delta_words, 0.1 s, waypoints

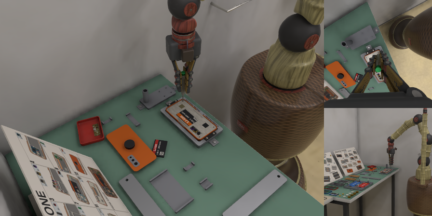R 42 625 697, 0 100 0, 97 0 24, 10. Base. Camera 1567, -3 72 69, 100 4 0

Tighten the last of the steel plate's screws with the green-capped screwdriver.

R down 2 away 1 cw 30 close 10 B500499500
